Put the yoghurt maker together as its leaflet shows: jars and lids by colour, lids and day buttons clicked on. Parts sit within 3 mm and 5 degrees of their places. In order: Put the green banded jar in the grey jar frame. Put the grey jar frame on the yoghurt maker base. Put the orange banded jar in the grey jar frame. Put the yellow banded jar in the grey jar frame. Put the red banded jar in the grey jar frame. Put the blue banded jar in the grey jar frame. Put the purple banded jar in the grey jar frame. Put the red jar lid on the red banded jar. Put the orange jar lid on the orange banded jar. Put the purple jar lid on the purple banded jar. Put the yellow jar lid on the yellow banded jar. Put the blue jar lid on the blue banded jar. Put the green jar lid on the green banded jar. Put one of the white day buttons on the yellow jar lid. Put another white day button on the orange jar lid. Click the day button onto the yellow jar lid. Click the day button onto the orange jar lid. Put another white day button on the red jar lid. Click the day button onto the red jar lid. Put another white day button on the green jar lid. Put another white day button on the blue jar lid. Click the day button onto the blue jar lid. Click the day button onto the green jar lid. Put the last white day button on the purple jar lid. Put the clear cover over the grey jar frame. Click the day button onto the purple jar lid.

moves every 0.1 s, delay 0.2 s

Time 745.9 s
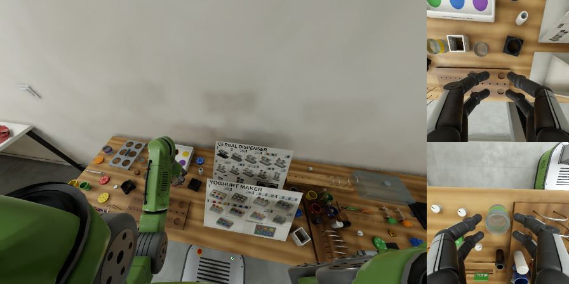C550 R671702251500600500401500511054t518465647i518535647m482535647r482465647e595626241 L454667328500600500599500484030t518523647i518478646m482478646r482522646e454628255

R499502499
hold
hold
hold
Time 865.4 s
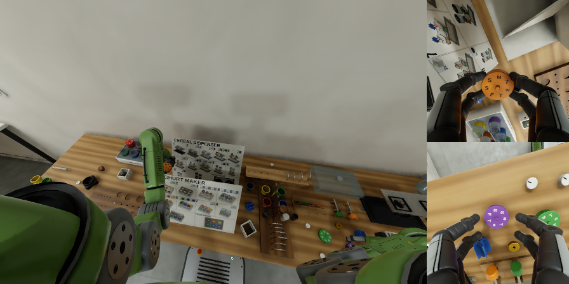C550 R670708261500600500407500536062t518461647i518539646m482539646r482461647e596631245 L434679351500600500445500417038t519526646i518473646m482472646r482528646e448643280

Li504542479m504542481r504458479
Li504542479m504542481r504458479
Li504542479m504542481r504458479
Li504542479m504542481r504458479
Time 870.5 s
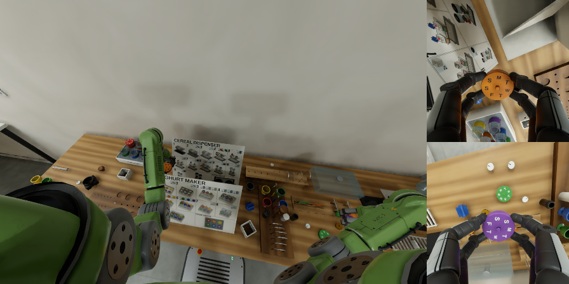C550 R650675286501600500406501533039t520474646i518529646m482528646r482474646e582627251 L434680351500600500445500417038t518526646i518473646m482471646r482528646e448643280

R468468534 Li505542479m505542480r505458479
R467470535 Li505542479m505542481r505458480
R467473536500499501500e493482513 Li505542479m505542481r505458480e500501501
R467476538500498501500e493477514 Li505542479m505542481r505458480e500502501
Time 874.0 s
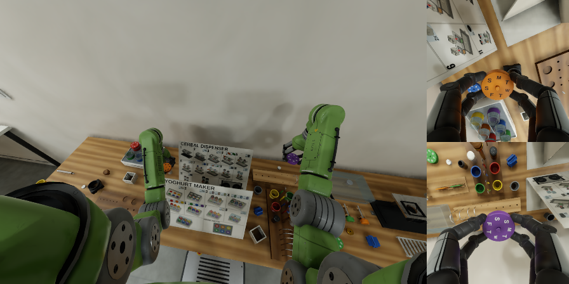C550 R594643343500600501404500529039t519474646i518529646m482529646r482474646e568604273 L433679351500600500445500417038t518526646i518473646m482471646r482528646e449644279

Ri502457480m502457479r502541479 Li505542479m505542481r505458480 B522562500
Ri502457480m502457479r502541479 Li505542479m505542481r505458480 B523564500
Ri502457480m502457479r502541479 Li505542479m505542481r505458480 B522564500
Ri502457480m502457479r502541479 Li505542479m505542481r505458480 B522564499
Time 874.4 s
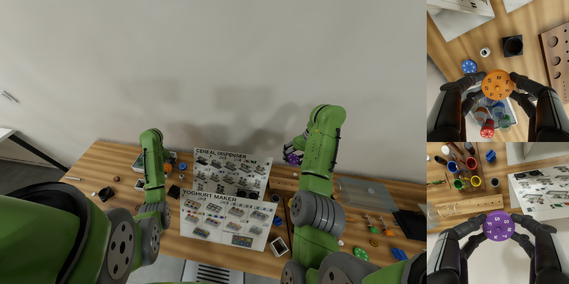C550 R595642343500600501404500529039t519474646i518529646m482529646r482474646e567604274 L434679351500600500445500417038t518526646i518473646m482471646r482528646e448644280

Ri502457480m502457479r502541479 Li505542479m505542481r505458480 B521561500
Ri502457480m502457479r502541479 Li505542479m505542481r505458480 B520557500
Ri502457480m502457479r502541479 Li505542479m505542481r505458480 B518551500
Ri502457480m502457479r502541479 Li505542479m505542481r505458480 B516544500
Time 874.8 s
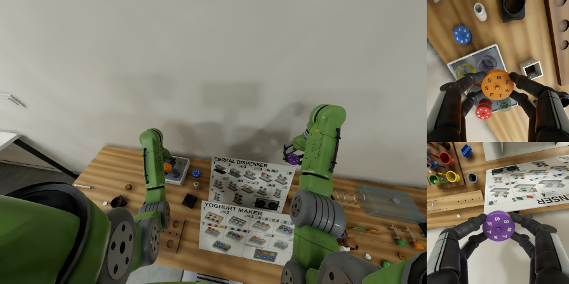C550 R595642342500600500404500529039t519474646i518529646m482529646r482474646e568604273 L435680350500600500445500417038t518526646i518473646m482471646r482528646e449644279

Ri502457480m502457479r502541479 Li505542479m505542481r505458480 B513536500
Ri502457479m502457479r502541479 Li505542479m505542481r505458480 B509527500
Ri502457479m502457479r502541479 Li505542479m505542480r505458480 B506517500
Ri502457480m502457479r502541479 Li505542479m505542480r505458480 B503508500
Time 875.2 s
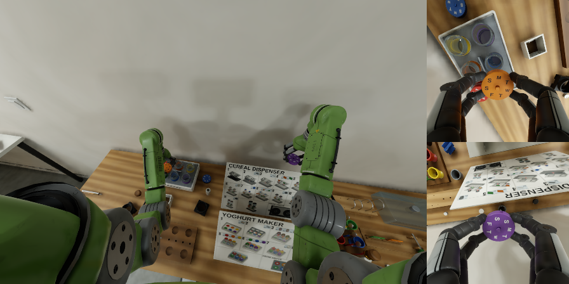C550 R596642342500600500404500529039t519474646i518529646m482529646r482474646e569604273 L435680350500600500445500417038t518526646i518473646m482471646r482528646e450644278

Ri502457480m502457479r502541479 Li505542479m505542481r505458480
Ri502457480m502457479r502541479 Li505542479m505542481r505458480
Ri502457480m502457479r502541479 Li505542479m505542481r505458480
Ri502457480m502457479r502541479 Li505542479m505542480r505458480
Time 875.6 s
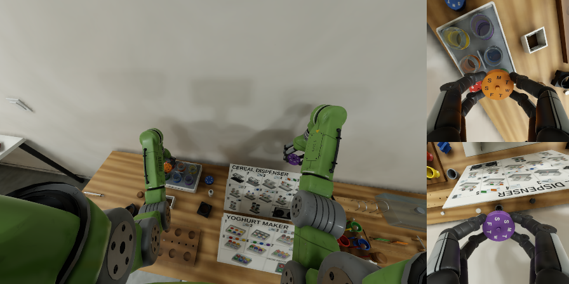C550 R595642342500600501404500529039t519474646i518529646m482529646r482474646e568604273 L435680350500600500445500417038t518526646i518473646m482471646r482528646e449644279

R498499500i502457480m502457479r502541479 Li505542479m505542480r505458480
Ri503457480m502457479r502541479 Li505542479m505542480r505458480
Ri503457480m503457479r503541479 Li505542479m505542481r505458480
Ri503457480m503457479r503541479 Li505542479m505542480r505458480
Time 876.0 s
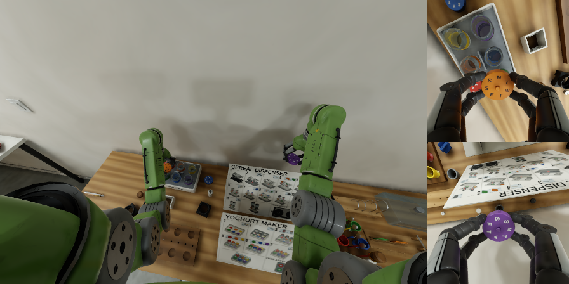C550 R595642343500600501404500529039t519474646i518529646m482529646r482474646e567604274 L434680350500600500445500417038t518526646i518473646m482471646r482528646e448644279

Ri503457480m503457479r503541479 Li505542479m505542480r505458480
Ri503457480m503457479r503541479 Li505542479m505542480r505458480
Ri503457480m503457479r503541479 L503501501500498500500i505542479m505542480r505458480
Ri503457480m503457479r503541479 L508504505500495500500i505542479m505542480r505458480
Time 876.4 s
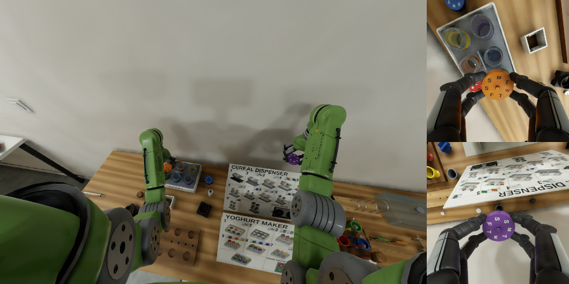C550 R595642342500600501404500529039t519474646i518529646m482529646r482474646e567604274 L434679350500600500445500417038t518526646i518473646m482471646r482528646e448644280

Ri503457480m503457479r503541479 L514507512500490500500i505542479m505542480r505458480
Ri503457480m503457479r503541479 L519511519500485500500i505542479m505542480r505458480
Ri503457480m503457479r503541479 L519510520501485500500i505542479m505542480r505458480
Ri503457480m503457479r503541479 L512506511501491500500i505542479m505542480r505458480
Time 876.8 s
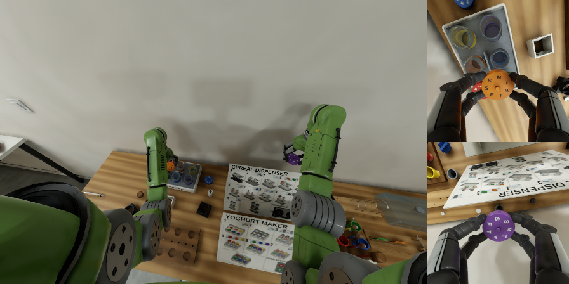C550 R595642343500600501404500529039t519474646i518529646m482529646r482474646e568604274 L438682354500600499453499412038t518526646i518473646m482471646r482528646e449644281

Ri503457480m503457479r503541479 L505502505501495500500i505542479m505542480r505458480
Ri503457480m503457479r503541479 L505502505501495500500i505542479m505542480r505458480
Ri503457480m503457479r503541479 L509504511501492500500i505542479m505542480r505458480
Ri503457480m503457479r503541479 L515507517500488500500i505542479m505542480r505458480
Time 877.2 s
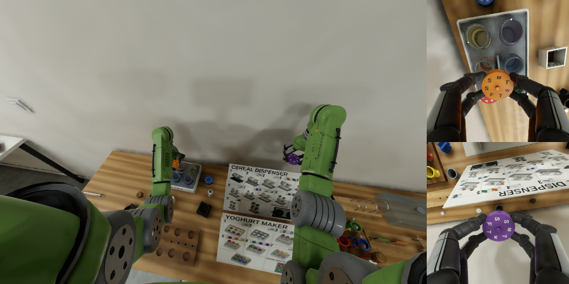C550 R595642342500600501404500529039t519474646i518529646m482529646r482474646e567604274 L443685360500600500467500406038t518526646i518473646m482471646r482528646e450643285

Ri503457480m503457479r503541479 L515508518500487499500i505542479m505542480r505458480
Ri503457480m503457479r503541479 L509504511i505542479m505542480r505458480
Ri503457480m503457479r503541479 L502501502501498500500i505542479m505542480r505458480
Ri503457480m503457479r503541479 Li505542479m505542480r505458480
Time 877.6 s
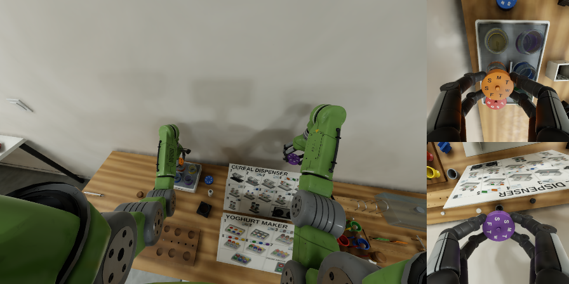C550 R595642342500600501404500529039t519474646i518529646m482529646r482474646e567604273 L448688366500600499481499402038t518526646i518473646m482471646r482528646e452640291

Ri503457480m503457479r503541479 Li505542479m505542480r505458480
Ri503457480m503457479r503541479 Li505542479m505542480r505458480
Ri503457480m503457479r503541479 Li505542479m505542480r505458480
Ri503457480m503457479r503541479 Li505542479m505542480r505458480
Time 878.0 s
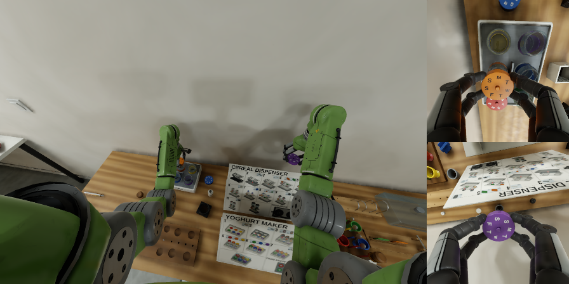C550 R595642342500600501404500529039t519474646i518529646m482529646r482474646e567604274 L448688366500600500481500402038t518526646i518473646m482471646r482528646e452641290

Ri503457480m503457479r503541479 Li505542479m505542480r505458480
Ri503457480m503457479r503541479 Li505542479m505542480r505458480
Ri503457480m503457479r503541479 Li505542479m505542480r505458480
Ri503457480m503457479r503541480 Li505542479m505542480r505458480
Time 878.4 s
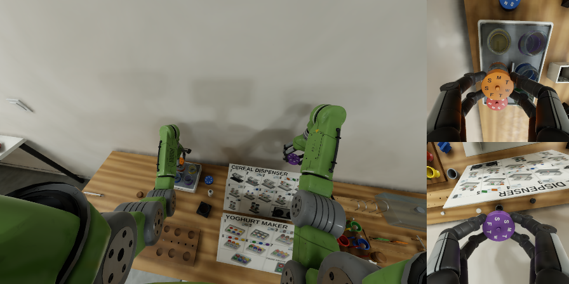C550 R595642342500600501404500529039t519474646i518529646m482529646r482474646e567604273 L448688366500600500481500402038t518526646i518473646m482471646r482528646e452641290

Ri503457480m503457479r503541480 Li505542479m505542480r505458480
Ri503457480m503457479r503541480 L499499499i505542479m505542480r505458480
Ri503457479m503457479r503541479 Li505542479m505542480r505458480
Ri503457479m503457479r503541479 Li505542479m505542480r505458480
Ri503457480m503457479r503541479 Li505542479m505542480r505458480
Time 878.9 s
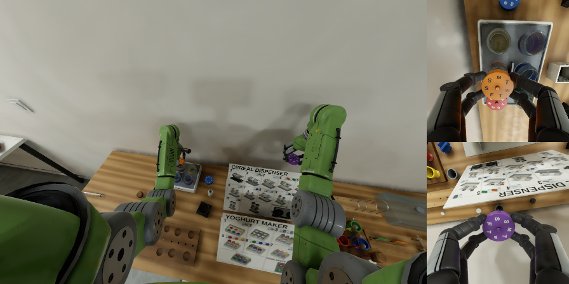C550 R595642342500600501404500529039t519474646i518529646m482529646r482474646e567604274 L448688366500600500481500402038t518526646i518473646m482471646r482528646e452641290

Ri503457480m503457479r503541479 Li505542479m505542480r505458480
Ri503457480m503457479r503541480 L500500498i505542479m505542480r505458480
Ri503457480m503457479r503541480 L500504498i505542479m505542480r505458480
Ri503457480m503457479r503541480 L500509498i505542479m505542480r505458480
Ri503457480m503457479r503541480 L500514499i505542479m505542480r505458480
Ri504457480m503457479r504541480 L500518499i505542479m505542480r505458480
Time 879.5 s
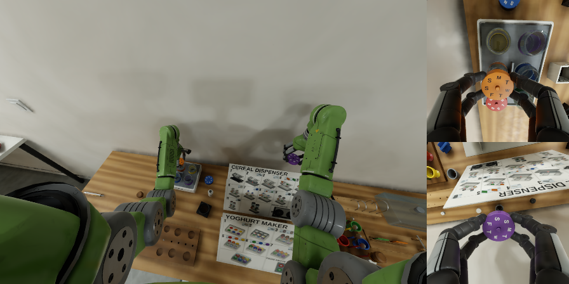C550 R595642342500600501404500529039t519474646i518529646m482529646r482474646e567604274 L448690366500600500481500402038t518526646i518473646m482471646r482528646e452641290

Ri504457480m504457479r504541480 L500516499i505542479m505542480r505458480
Ri504457480m504457479r504541480 L500512498i505542479m505542480r505458480
Ri504457480m504457479r504541480 L499508499i505542479m505542480r505458480
Ri504457480m504457479r504541480 L500509498i505542479m505542480r505458480
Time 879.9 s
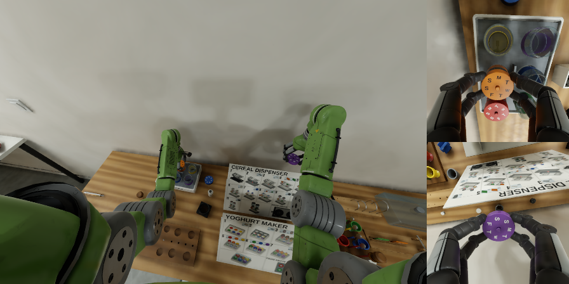C550 R595642342500600501404500529039t519474646i518529646m482529646r482474646e567604274 L448696366500600500481500402038t518526646i518473646m482471646r482528646e452641289

Ri504457480m504457479r504541480 L500508499i505542479m505542480r505458480
Ri504457480m504457479r504541480 L500508499i505542479m505542480r505458480
Ri504457480m504457479r504541480 L500509498i505542479m505542480r505458480
Ri504457480m504457479r504541480 L500510498i505542480m505542481r505458480
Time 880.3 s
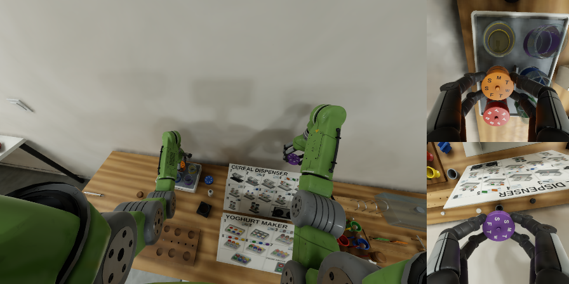C550 R595642343500600501404500529039t519474646i518529646m482529646r482474646e567604274 L448699367500600501481501402038t518526645i518473646m482472646r482528646e452641290

Ri504457480m504457479r504541480 L499510498i505542480m505542481r505458480
Ri504457480m504457479r504541480 L499509498t500470488m500543480
Ri504457480m504457479r504541480 L499505498
Ri504457480m504457479r504541480 L500501498
Ri504457480m504457479r504541480 L500498498
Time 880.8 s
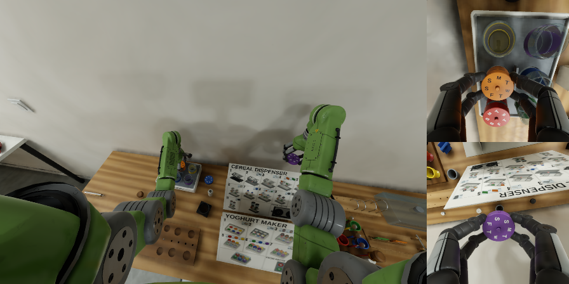C550 R595642343500600501404500529039t519474646i518529646m482529646r482474646e567604275 L448699368500600501481501402038t519526646i518473646m482472646r482528645e452641291

Ri504457480m504457479r504541480 L500495498
Ri504457480m504457479r504541480 L500494498
Ri504457480m504457479r504541480
Ri504457480m504457479r504541480
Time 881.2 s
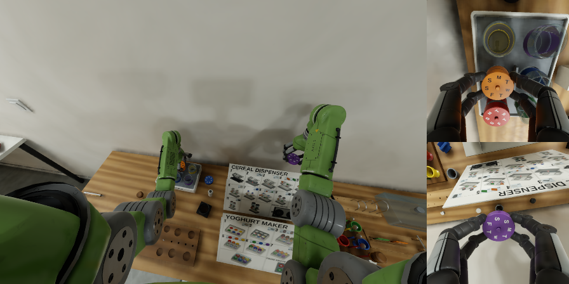C550 R595642342500600500404500529039t519474646i518529646m482529646r482474646e568604273 L448698366500600500481500402038t520526646i518473646m482472646r482527646e452641288

Ri504457480m504457479r504541480
Ri504457480m504457479r504541480
Ri504457480m504457479r504541480
Ri504457480m504457479r504541480
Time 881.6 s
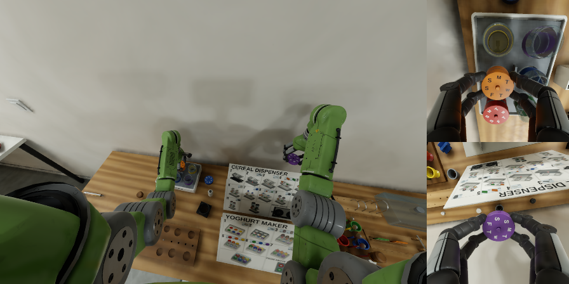C550 R595642342500600501404500529039t519474646i518529646m482529646r482474646e567604274 L448697366500600500481500402038t520526646i518473646m482472646r482527646e452642289

Ri504457480m504457479r504541480
Ri504457480m504457479r504541480
Ri504457480m504457479r504541480
Ri504457480m504457479r504541480 Lt499476490i500535485m500535485r500465485
Ri504457480m504457479r504541480 L500502499t500490497i500514496m500515496r500486496
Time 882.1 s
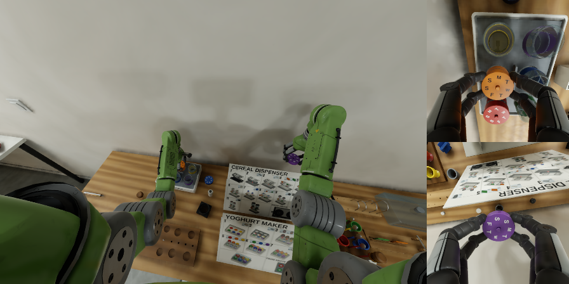C550 R595642342500600501404500529039t519474646i518529646m482529646r482474646e567604274 L448697366500600500481500402038t520526646i518473646m482472646r482527646e452642289

Ri504457480m504457479r504541480 L500504499500499500500t500501500i500500501m500500501r500500501
Ri504457480m504457479r504541480 L500503499t500501500i500499500m500499500r500501500
Ri504457480m504457479r504541480 Lt500501500i500499500m500499500r500501500
Ri504457480m504457479r504541480 Lt500502500i500499500m500499500r500501500
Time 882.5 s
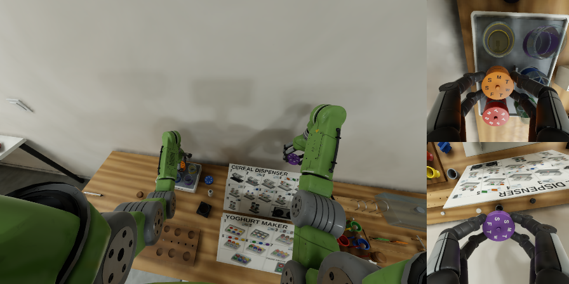C550 R595642342500600501404500529039t519474646i518529646m482529646r482474646e567604274 L448698366500600500481500402041t520528646i518471646m482470647r482529646e452642289

Ri504457480m504457479r504541480 Lt499505500i500496500m500496500r500504500
Ri504457480m504457479r504541480 Lt499507500i500494500m500494500r500506500
Ri504457480m504457479r504541480 Li500493500m500494499r500506500
Ri504457480m504457479r504541480 Lt499503501i500496500m500497500r500503500
Ri504457480m504457479r504541480 Li500499500
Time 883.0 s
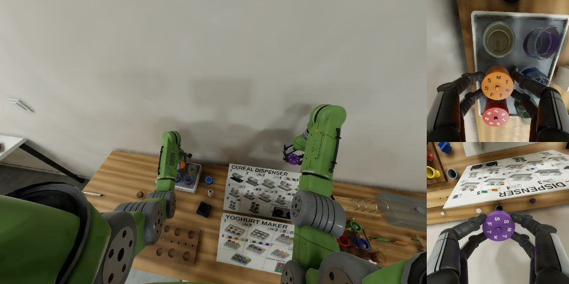C550 R595642342500600501404500529039t519474646i518529646m482529646r482474646e567604274 L448699366500600500481500402052t519534646i518466646m482465647r482534646e452642289

Ri505457480m504457479r505541480 L499495499m500501500
Ri505457480m504457479r505541480 L499490498m500501500
Ri505457480m505457479r505541480 L494485495500498500500
Ri505457480m505457479r505541480 L488483489500495500500
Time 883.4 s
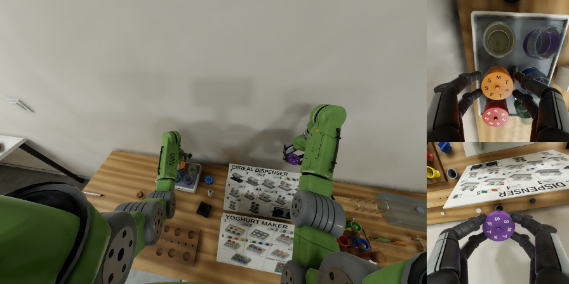C550 R595642342500600501404500529039t519474646i518529646m482529646r482474646e567604274 L448698366500600500482500402056t518536647i518464646m482463646r482536646e452642289

Ri505457480m505457479r505541480 L478484481500491500500
Ri505457480m505457479r505541480 L470488474499488500500
Ri505457480m505457479r505541480 L462491468499486500500
Ri505457480m505457479r505541480 L458494464499485500500
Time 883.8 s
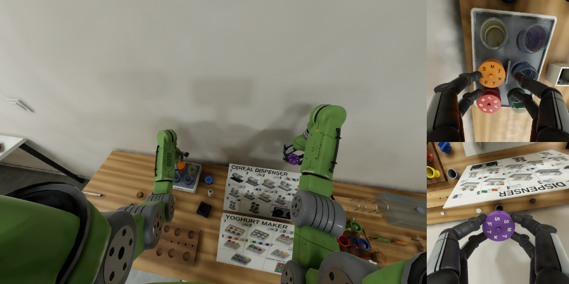C550 R595642342500600501404500529039t519474646i518529646m482529646r482474646e567604273 L443692362500600501488501401056t518536647i518464646m482464646r482536646e450643285

Ri505457480m505457479r505541480 L455496462499484500500
Rt498530487i505457480m505457479r505541480 L455497462499483500500
Ri505457480m505457479r505541480 L455499463499483501500
Ri505457480m505457479r505541480 L455500463499484501500
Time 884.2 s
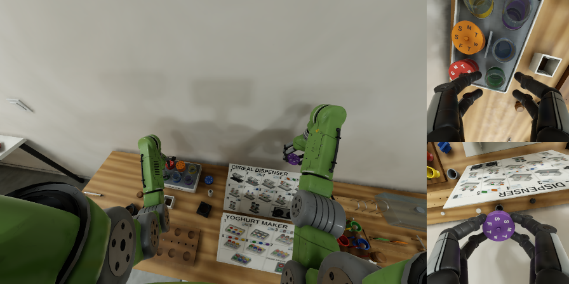C550 R595642342500600501404500529039t519474646i518529646m482529646r482474646e568604274 L425689346501600500512500401056t518536647i518464646m482464646r482536646e446647274

Ri505457480m505457479r505541480 L454499462499484501500
Ri505457480m505456479r505541480 L455499462500483500500
Ri505457480m505456479r505541480 L455498461500483500500
Ri505457480m505456479r505541480 L455497461499484501500
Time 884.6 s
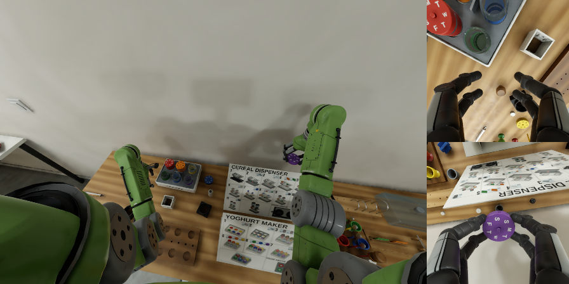C550 R595642343500600501404500529039t519474646i518529646m482529646r482474646e568604274 L406688331500600500535500406056t518536647i518464646m482464646r482536646e443648267

Ri505457480m505456479r505541480 L456496461499484501500
Ri505457480m505456479r505541480 L457497461499483501500
Ri505457480m505456479r505541480 L457500461499483501500
Ri505457480m505456479r505541480 L457504460499484501500
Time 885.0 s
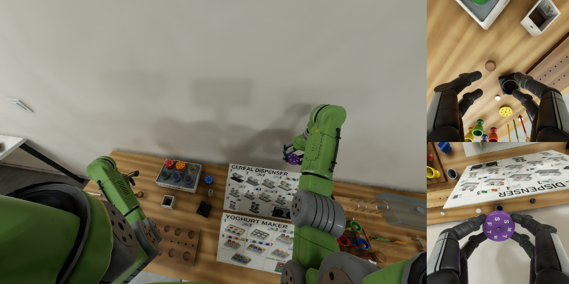C550 R595642343500600501404500529039t519474646i518529646m482529646r482474646e568604274 L388687316501600501556500417056t518536647i518464646m482464646r482536646e440648263

Ri505457480m505456479r505541480 L458510461499484500500
Ri505457480m505456479r505541480 L460516462499484500500
Ri505457480m505456479r505541480 L461522463500484501500
Ri505457480m505456479r505541480 L464525466500484501500
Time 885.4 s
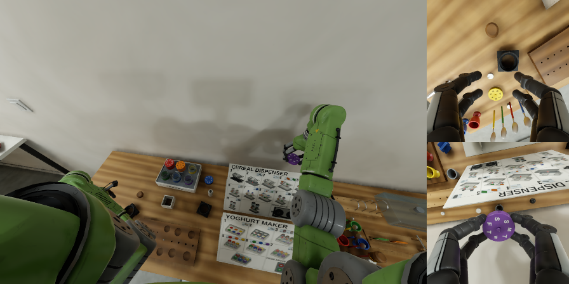C550 R595642343500600501404500529039t519474646i518529646m482529646r482474646e568604274 L370690300501600500574499433056t518536647i518464646m482464646r482536646e433647262

Ri505457480m505456479r505541480 L476518477500489501500
Ri505457480m505456479r505541480 L489508489499495501500
Ri505457480m505456479r505541480 L495505494499497502500
Ri505457480m505456479r505541480 L494510493500496501500
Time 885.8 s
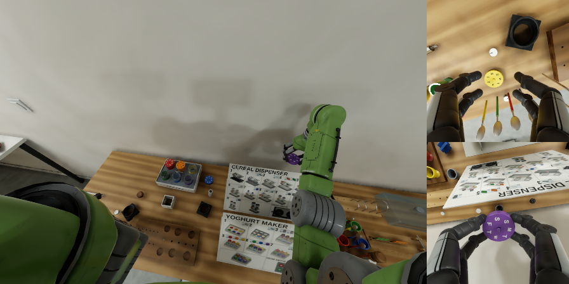C550 R595642343500600501404500529039t519474646i518529646m482529646r482474646e568604274 L358698288501600500585499447056t518536647i518464646m482464646r482536646e429646260

Ri505457479m505456478r505541480 L491520490500494501500
Ri505457479m505456478r505541480 L489527489500493501500
Ri505457480m505456479r505541480 L492521492500494501500
Ri505457480m505457479r505541480 L497508496
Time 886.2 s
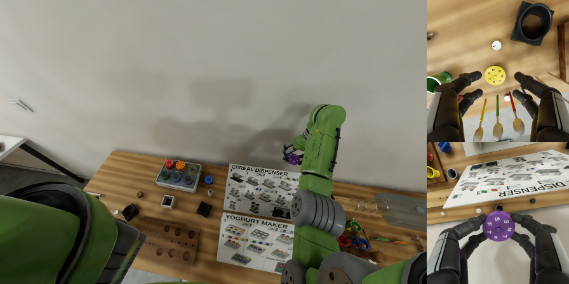C550 R595642343500600501404500529039t519474646i518529646m482529646r482474646e568604274 L355705285500600500588499453056t518536647i518464646m482464646r482536646e427646260

Ri505457480m505456479r505541480
Ri505457480m505456479r505541480
Ri505457480m505456479r505541480
Ri505457480m505456479r505541480
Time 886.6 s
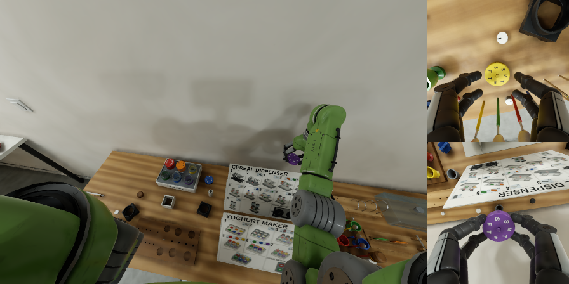C550 R595642343500600501404500529039t519474646i518529646m482529646r482474646e568604274 L354709284500600500590500457056t518536647i518464646m482464646r482536646e427646259

Ri505457480m505456479r505541480
Ri505457480m505456479r505541480
Ri505457480m505456479r505541480
Ri505457480m505456479r505541480
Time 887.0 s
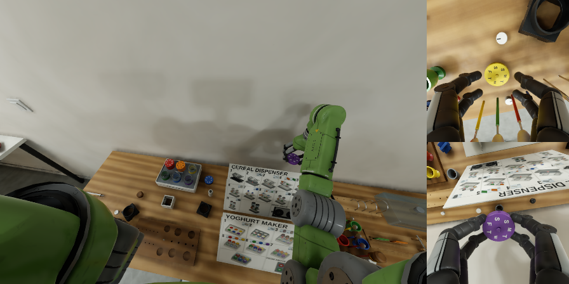C550 R595642343500600501404500529039t519474646i518529646m482529646r482474646e568604274 L354708284500600500590500457056t518536647i518464646m482464646r482536646e427646259

Ri505457480m505456479r505541480
Ri505457480m505456479r505541480
Ri505457480m505456479r505541480
Ri505457479m505456478r505541480 L501500499
Ri505457479m505456478r505541480
Ri505457480m505456479r505541480
Ri505457480m505456479r505541480 L501499499
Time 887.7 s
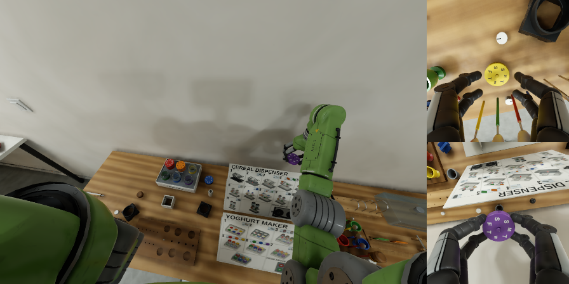C550 R595642343500600501404500529039t519474646i518529646m482529646r482474646e568604274 L354709284500600500590500457056t518536647i518464646m482464646r482536646e427646259

Ri505457480m505456479r505541480
Ri505457479m505456478r505541480 L501501500t500503500i500497501m500497501r500503501
Ri505457479m505456478r505541480 L500507502501500499500
Ri505457480m505456479r505541480 L500512502i500498500m500497500
Ri505457480m505456479r505541480 L500513500r500501500
Ri505457480m505456479r505541480 L501513499
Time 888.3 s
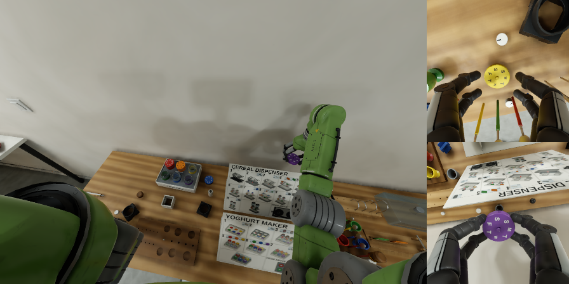C550 R595642343500600501404500529039t519474646i518529646m482529646r482474646e568604274 L354711285501600500590500457061t518538647i518462647m482462647r482538647e426646260

Ri505457479m505456478r505541480 L501513499
Ri505457479m505456478r505541480 L501512499
Ri505457480m505456479r505541480 L501508499
Ri505457480m505456479r505541480 L500505499
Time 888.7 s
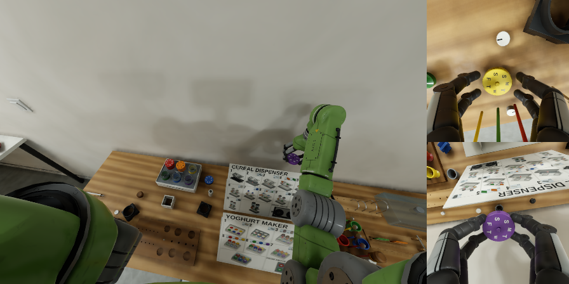C550 R595642343500600501404500529039t519474646i518529646m482529646r482474646e568604274 L354717285501600500590499457061t518539647i518461646m482461647r482539647e426646260

Ri505457480m505456479r505541480 L501503499
Ri505457479m505456478r505541480
Ri505457479m505456478r505541480
Ri505457480m505456479r505541480
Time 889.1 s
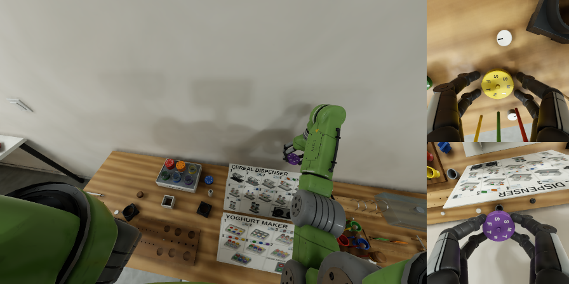C550 R595642343500600501404500529039t519474646i518529646m482529646r482474646e568604274 L354719285500600500590500457061t518539647i518461646m482461646r482539647e425645260

Ri505457480m505456479r505541480
Ri505457480m505456479r505541480 Lm500501500
Ri505457479m505456478r505541480
Ri505457479m505456478r505541480 Lr500501500
Ri505457480m505456479r505541480 Lm500501501
Ri505457480m505456479r505541480
Ri505457480m505456479r505541480 Lt500495500i500505500m500505500r500495500
Ri505457479m505456478r505541480 L501500499m500505500r500495500
Ri505457479m505456478r505541480 Lt500495500i500505500r500495500
Ri505457480m505456478r505541480 L501499499t500495500i500505500m500505500r500495500
Ri505457480m505456478r505541480 Lt500495500i500505500m500505500r500495500
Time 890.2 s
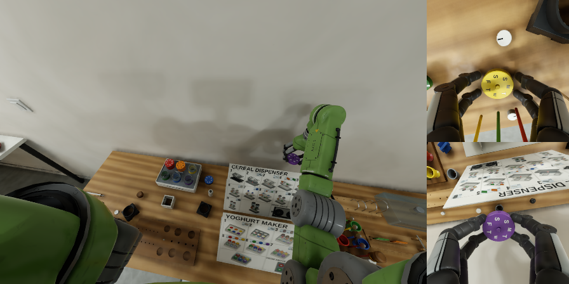C550 R595642343500600501404500529039t519474646i518529646m482529646r482474646e568604274 L354719285500600500590500457054t518535647i518465646m482463647r482535647e426646260

Ri505457480m505456479r505541480 Lt500495500i500505500m500505500r500495500
Ri505457479m505456478r505541480 Lt500495500i500505500m500505500r500495500
Ri505457479m505456478r505541480 Lt500499500i500500501m500505500r500495500
Ri505457480m505456478r505541480 Lt500495499i500506499m500506499r500494499
